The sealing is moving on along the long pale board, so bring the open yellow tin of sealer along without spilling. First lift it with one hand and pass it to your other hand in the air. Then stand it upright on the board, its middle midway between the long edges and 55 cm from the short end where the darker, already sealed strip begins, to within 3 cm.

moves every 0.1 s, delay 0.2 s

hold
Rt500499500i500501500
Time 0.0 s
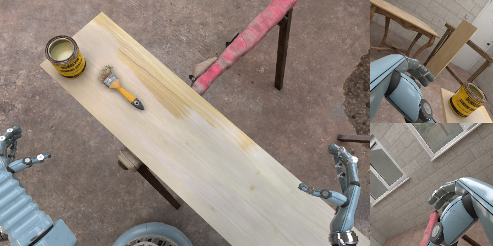C574 R595709279427522565565496576108t516523626i525655627m507655627r489656622l472656603e573745166 L396742302561535571579486440108t516477626i525345627m507345627r489344622l472344603e397662281

Rt500496499i500505497m500503498r500502499
Rt500492497i500510494m500508495r500506497l500503498
Rt500488494i500513492m500513493r500511493l500507493
Rt500490493i500510493m500512492r500512492
Rr500510493l500507493
Rl500506493
hold
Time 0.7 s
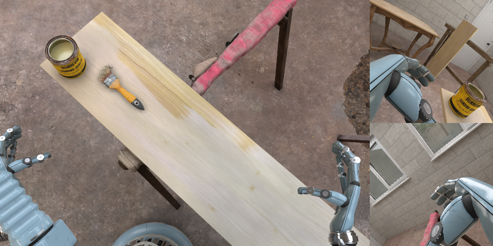C574 R595709279427522565565496576108t516510620i525669619m507668619r488668615l472662597e573745166 L396742302561535571579486440108t516477626i525345627m507345627r489344622l472344603e397662281

hold
Lt500501500i500499500
Lt500504499i500495497m500497498r500498499
Lt500508497i500490494m500492495r500494497l500497497
Lt500511494i500487492m500487493r500489494l500493493
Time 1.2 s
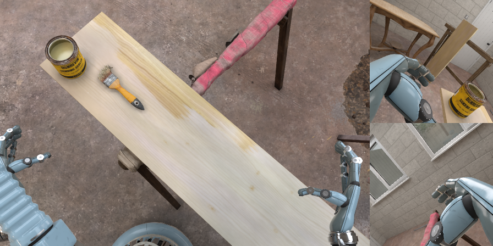C574 R595709279427522565565496576108t516510619i525670618m507670618r488671613l472667591e573745166 L396742302561535571579486440108t516479626i525343627m507344627r489344622l472344603e397662281

Lt500510493i500490493m500488492r500488492l500491490
Lr500490493l500492491
Lr500495496l500494494
Ll499495495
hold
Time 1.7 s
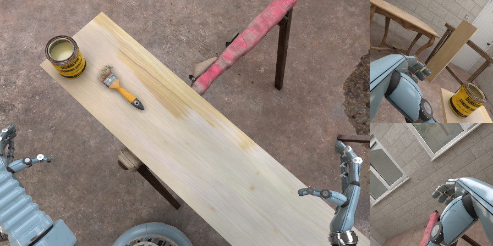C574 R595709279427522565565496576108t516510619i525670618m507670618r488671613l472667591e573745166 L396742302561535571579486440108t516490619i525330618m507330618r488329613l473337595e397662281

L500501501
L502507504500501500500l500499499
L506516509500502500500
L510524516500502500500
L514530523500503501500
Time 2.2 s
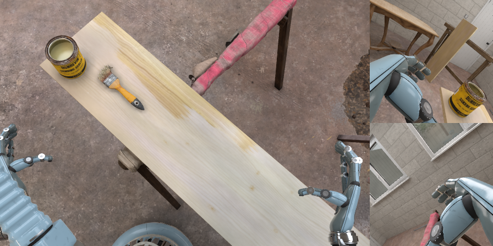C574 R595709279427522565565496576108t516510619i525670618m507670618r488671613l472667591e573745166 L397745304562535570578486438108t516490619i525330618m507330618r488329613l472333591e395664280

L519533532500503501500
L522532541501503501500e477526482
L523527550502502502500e475531477
L519518556503500503500e478536476
L514508561504499503500e482536477
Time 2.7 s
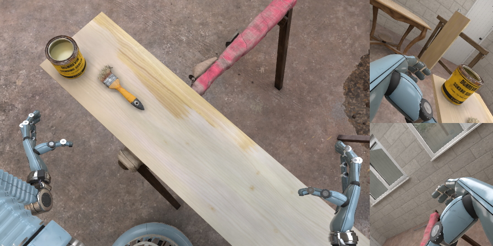C574 R595709280427522565565496576108t516510619i525670618m507670618r488671613l472667591e573745166 L407762324565534568575490434108t516490619i525330618m507330617r488329613l472333591e383678270

L503499562504497504500e486538477
L491492557503495504500e488538474
L481488549502494502500e492537475
L473487540502493502500e496534478
L469489530502493502500e499531481
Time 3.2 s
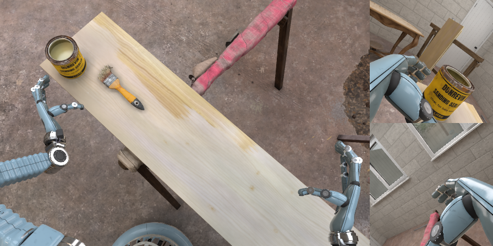C574 R595709280427522565565496576108t516510619i525670618m507670618r488671613l472667591e573745166 L407761356559531574579498438108t516490619i525330618m507330617r488329613l472333591e375699257

L470491521501494501500e500526483
L475494513500495500500e501519488
L484496506e501512492
L493498502
L497499500501499500500
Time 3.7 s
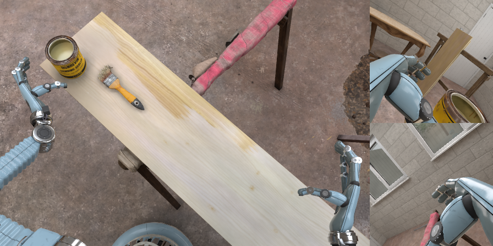C574 R595709280427522565565496576108t516510619i525670618m507670618r488671613l472667591e573745166 L393757366552531579584499445108t516490619i525330618m507330617r488329613l472333591e375711249

hold
hold
L506502507
L512506516
L518509526
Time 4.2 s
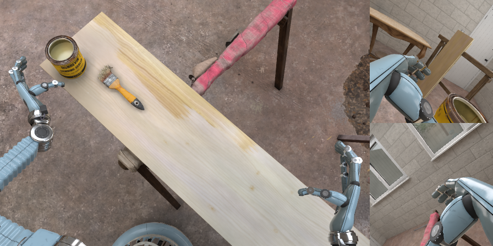C574 R595709279427522565565496576108t516510619i525670618m507670618r488671613l472667591e573745166 L393758367552531580584500446108t516490619i525330618m507330617r488329613l472333591e376713250

L521511532
L521511531
L518510526
L513507518
L508504511
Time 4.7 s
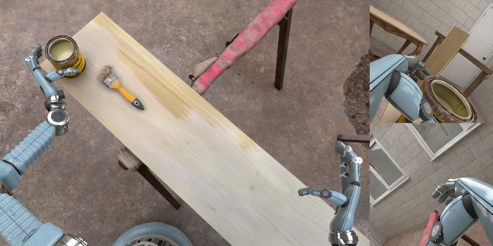C574 R595710280427522565566496575108t516510619i525670618m507670618r488671613l472667591e573745166 L403763383552530580584500446108t516490619i525330618m507330617r488329613l472333591e387722263

L503502505
hold
hold
hold
hold
L501500500t500495503i500505504m500505504r500505504l500504505
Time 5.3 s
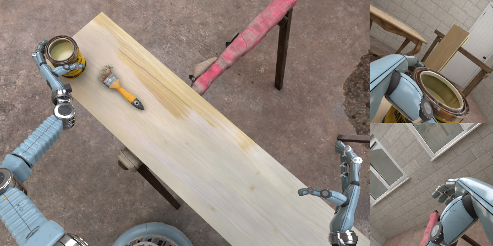C574 R595709280427522565565496576108t516510619i525670618m507670618r488671613l472667591e573745166 L405765386552531580584500446108t516490619i525330618m507330617r488329613l472333591e390724266

L502500501
Lr500505504l500504505
Lt500496502i500505503m500505503r500505503l500504505
Lt500497503i500505503m500505503r500505503l500504505
L500499500t500497503i500505503m500505503r500505503l500504504
Lt500496503i500505503m500505503r500505503l500504504
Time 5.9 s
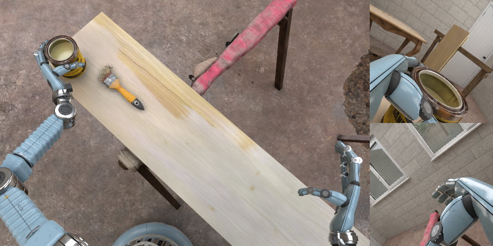C574 R595709280427522565565496576108t516510619i525670618m507670618r488671613l472667591e573745166 L405765387552531580584500446108t516484623i525338623m507337623r489337619l472339598e390724266

Lt500495502i500505503m500505503r500505503l500506505
Lt500496501i500505503m500505503r500505502
Li500505502m500505502r500505501l500504503
Li500500499m500505501r500505500
L501500500t500499500i500499499m500505500r500505500l500498499
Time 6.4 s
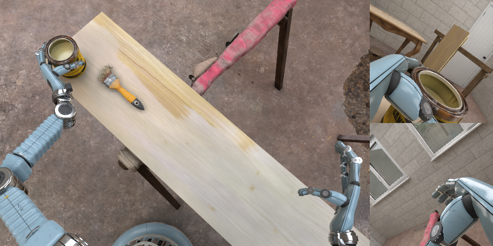C574 R595709280427522565565496576108t516510619i525670618m507670618r488671613l472667591e573745166 L405764387551531580584500446108t516477627i525345627m506345627r489344622l473349607e390724266

L501500500500500500500t500498500m500505500r500505500
Lt500497500i500499500m500499500r500505500
Lm500499500r500500501
Lt500497499r500499500
Lt500496499
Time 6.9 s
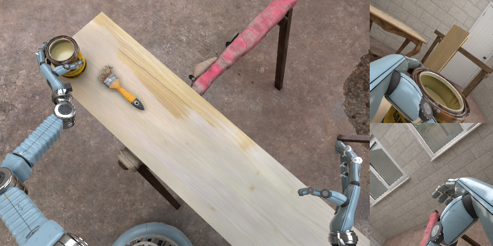C574 R595709280427522565565496575108t516510619i525670618m507670618r488671613l472667591e573745166 L405765387551531580584500446108t517474627i525343626m506347627r489350622l473348606e390724266

hold
Lt499497502
L500499499t499495501
hold
L500500500t500495499
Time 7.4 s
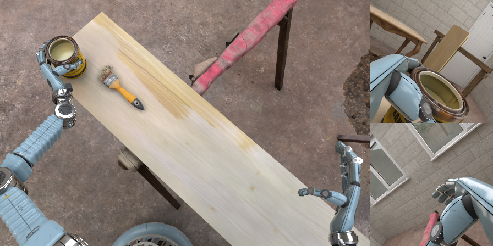C574 R595709279427522565565496575108t516510619i525670618m507670618r488671613l472667591e573745166 L405765387551531580584500446107t516469628i525343626m506347627r489348622l473348606e390724266

Lt500496502i500502501m500502501r500502501
Lt500491503i499508503m500505501r500504501
Lt501484501i499514505m500509502r500505502l500501501
L500499500t501481499i499514504m500510501r500505502
Lt501481500i500514504m500511502r500506502
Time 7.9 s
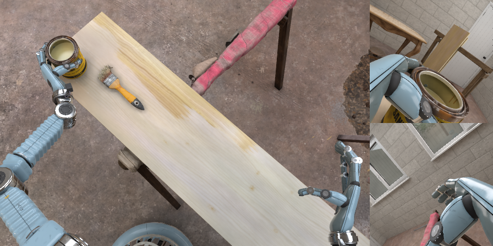C574 R595709279427522565565496576108t516510619i525670618m507670618r488671613l472667591e573745166 L405765387551531580584500446101t516465629i524347628m506347627r489348622l473348606e390724266

Lt500482502
hold
hold
Lt501480502r500505501
R498501501 L500497500
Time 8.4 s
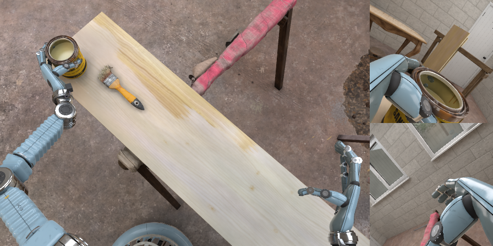C574 R595709280427522565565496576108t516510619i525670618m507670618r488671613l472667591e573745166 L405765387551531580584500446101t515465629i525347628m506348628r489348622l473349607e390724266

R494505504500499500500 L500493500
R487511511499498500500 L503484499
R480518518499497499500 L508473496
R474522522499497499500 L517466492500503500500e487475501
R472524523499497499500 L528463487500507501500e485471499
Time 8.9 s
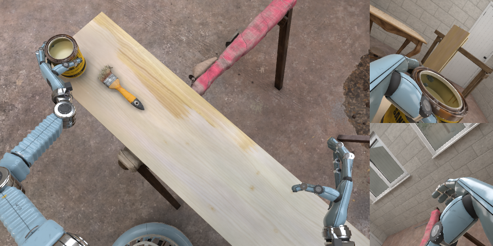C574 R589714285425523562563496578108t516510619i525670618m507670618r488671613l472667591e571746169 L407759386551531580584500446104t515466629i524346628m506346627r488347622l473349607e388721266

R471524524499496500500 L537464483501511500500e487474498
R472523524499496500500 L543471480501513500500e490480497
R472522524499496499500 L546478479501513500500e494485499
R471522524498496499500 L547483479500513500500
R471522523498497499500 L548485479501513500500
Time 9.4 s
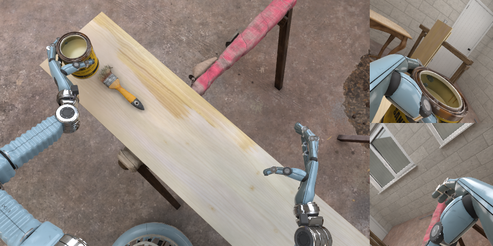C574 R573727298421525556557497582108t516510619i525670618m507670617r488671613l472667591e564751177 L427745377564531570574500432104t515466629i524346628m506346627r488347622l473349607e382709265

R470521523499497499500e484506517 L549488478501513500500
R470521523499497499500e483505519 L549490477501513500500
R470520524499496499500e485503519 L549492477501513500500
R469520524499496499500e493499516 L549493478501513500500
R468519524498497499500e500495515 L550494478500513500500
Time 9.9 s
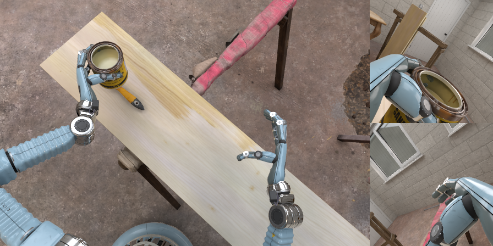C574 R556739311418528550551498586108t516510619i525670618m507670617r488671613l472667591e556753186 L453741365578531554557500418104t515466629i524346628m506346627r488347622l473349607e383707267

R468518523498497499500e504492515 L549496477500513500500t502479501r501507503l499501501
R467516523499497500500e505490517 L549497477500513500500
R467515523499497500500e506487519 L549499478500513499500
R466514523498496499500e502488522 L549499478500513499500
R467511521e491493522 L548500477500513500500
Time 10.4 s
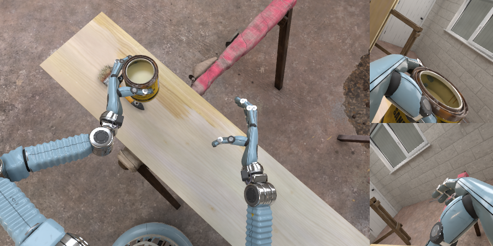C574 R537749324415530543545499589108t516510619i525670618m507670617r488671613l472667591e558748196 L481740353589531534536499407100t515463629i524346628m506347628r488347622l472349607e389712273

R470507518e481500519 L548501478500512500500
R475503513500500500500e480502514 L544501480501511500500
R484501508 L536501483500510500500
R492500504 L526499487500508500500
L516499491500505500500
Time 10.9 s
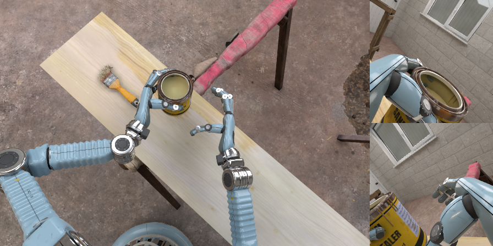C574 R523753333414531541543500590108t516510619i525670618m507670617r488671613l472667591e550747205 L505742342594531516517500401100t515464629i524346628m506347628r488347622l472349607e398720279

R499499499 L508499495
hold
hold
hold
hold
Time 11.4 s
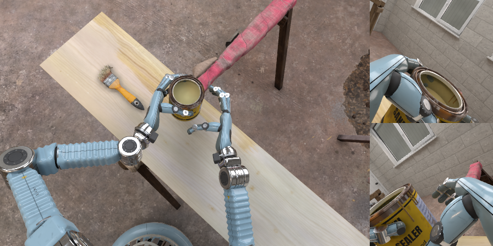C574 R522753333414531541543500590108t516510619i525670618m507670617r488671613l472667591e550747205 L510742339594531511512499401100t515464629i524346628m506347628r488347622l472349607e400721280

L500497499
R500499498
hold
L499497498
hold
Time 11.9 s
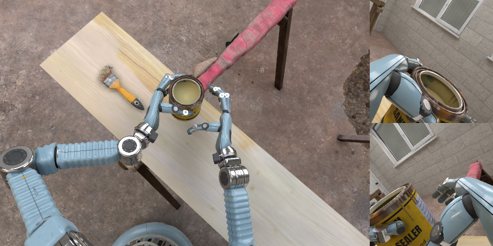C574 R522753333414531541543500590108t516510619i525670618m507670617r488671613l472667591e549747205 L510742339594531511512499401100t515464629i524346628m506347628r488347622l472349607e400721280

hold
R486499508t500505503i500495504m500495504r500495504l500496505 L500498499
R472499516 Lt501483502i500516505r500506502l501501500
R468499517r500495504l500496505
R475499512t500504502i500495503m500495503r500495503l500496505e485496513
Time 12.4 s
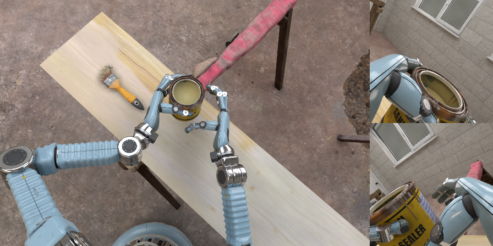C574 R516753336414531541543500590108t516513621i525666621m507667620r489668615l472664594e545747209 L510742339594531511512499401101t515464629i524346628m506347628r488347622l472350608e400721280

R487499505t500503503i500495503m500495503r500495503l500496505e494497507 L500498499501501500500
R496499501t500503503i500495503m500495503r500495503l500496504
Rt500504503i500495503m500495503r500495503l500496504
Rt500505502i500495503m500495503r500495503l500494505
R500499499t500504501i500495503m500495503r500495502
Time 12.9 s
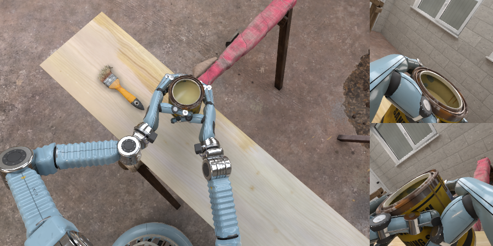C574 R509753340414531541543500590108t516519626i525660625m507660625r489661620l472657602e541746212 L510742339594531511511500401103t515466629i524346628m506347628r488347623l473350607e400721280

Ri500495502m500495502r500495501l500498502
Ri500495501m500495501r500495501l500496502
Rt500501500i500500499m500495500r500494501l501493501
Rt500502500i500501500m500501500r500494500l500494501
Rt500503500i500502500r500499500l500496499
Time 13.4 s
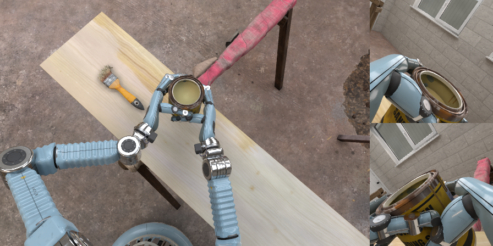C574 R509753340414531541543500590108t516523627i525653627m506653627r489653622l473649607e541746212 L510742339594531511511499401103t515466629i524346628m506347628r488347623l473350607e400721280

Rt500503499m500502500r500501500l500496499
Rt500503500l500496500
Rt500504500l500501500 L500497499
Rt500504502
hold
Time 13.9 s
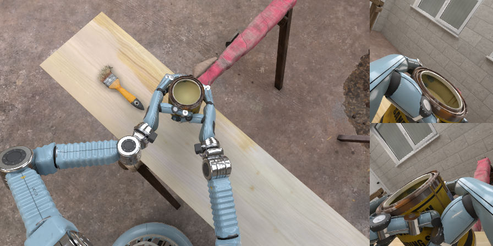C574 R509753340414531541543500590108t516528627i525655627m506655627r489653622l472645606e541745212 L510742339594531511511499401103t515466629i524346628m506347628r488347623l473350607e400721280

Rt500506500
Rt500506499
hold
Rt500503502i500497501m500499500r500499501l500505501
Rt500508502i500491503m500495501r500497501l500506500
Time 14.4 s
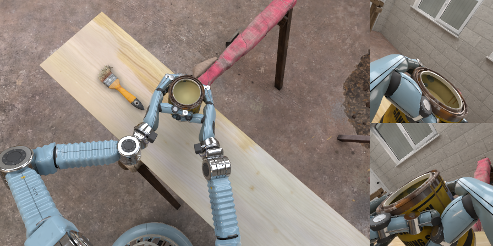C574 R509753340414531541543500590104t516535627i525655627m506655627r489654622l472647606e541746212 L510742339594531511512500401103t515466629i524346628m506347628r488347623l473350607e400721280

Rt500516501i499485504m500492501r500495502
Rt500519500i499485505m500491502l501499501
Ri499485504
Rt500519502r500495501
Rm500492501 L500499499500500500500t502486502i500512504m500509502r501504501
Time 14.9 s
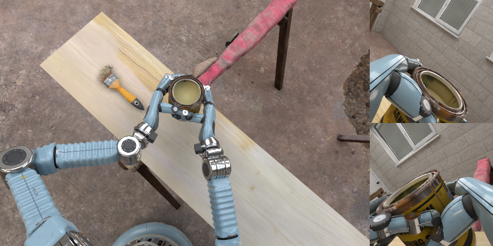C574 R509753340414531541543500590100t516536628i525652628m506652628r488653622l473652607e541746212 L510742339594531511512500401103t515466629i524346628m506347628r488347623l473350607e400721280

Rt501519502 Lt501495501i500504502m500503501r500501501
L499499498t500500499i500499500m500499500r500499500l500499500
Lt500501498i500497499m500497499r500497500l500498499
L498499498t500506498i500495497m500495497r500495498l500497498
Lt500516496i501485489m501483489r500485492l500489489
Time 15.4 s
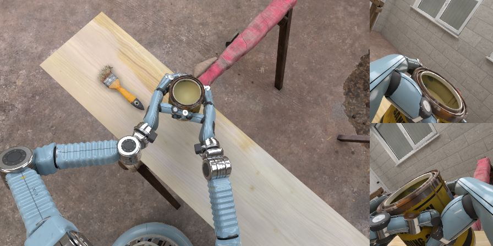C574 R509754339414531541543500590102t515535629i524653627m506654627r488654622l473651607e541746212 L510742339594531511512500401105t515466629i524344627m506345627r488345623l473349607e400721280

L498501499t501522493i501484488m501486491r501487492
L498500499t502517493i500490493r501489493l500491491
L497500499i500498499
L494499499t501504497l499495495
L489499500t500502498l499495494
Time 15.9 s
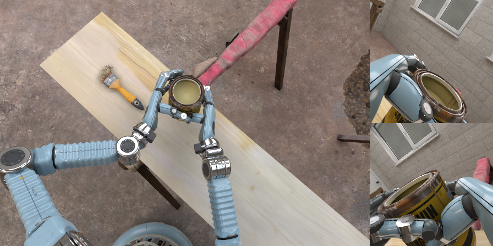C574 R509754340414531541543500590102t515535629i524654627m506654627r488654622l473651607e541746212 L509742339594531511512500401108t516489621i525328617m506329618r489330614l474340599e399720279

L480498501l498494494
R500498498 L471497503l499495495
R498499495 L463496507
R496502491e500506492 L459496510
R491508484t503520501m500490502r501493502l499500500e501510486 L458496512
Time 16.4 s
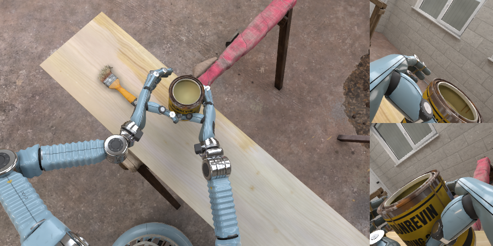C574 R509754339414531541543500590102t515535629i524654627m506654627r488654622l473651607e541746212 L496741341594531511511500401108t516491619i525329618m506329618r489329613l472334592e390712274

R487516477e497515479 L459495515
R486520476 L460495518
R488522479 L462495518e488489485
R491523484 L472496514
R494521489 L484497509
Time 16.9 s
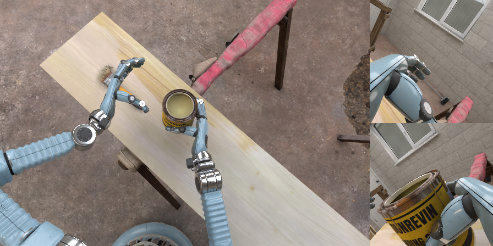C574 R503763329414531541543500590101t516536629i524654627m506654627r488654622l472651607e538753202 L474739350594531510511499401108t516491619i525329618m506329618r489329613l472333591e380702264

R498516494 L493499504
R500509498
R500503499
hold
Rt501518501i500483505
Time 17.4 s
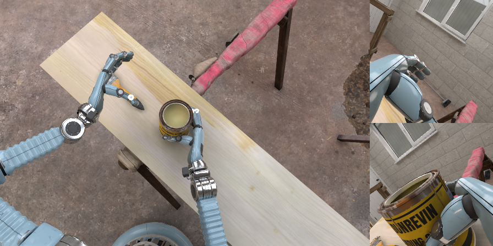C574 R501772326414531541543500590101t516536629i524654627m506654627r488654622l472651607e538755199 L470738352594531511512500401108t516491619i525329618m506329618r489329613l472333591e379702263

R501497499
hold
R500500499501500498500
R500502499503500496500
R500503499503500495500
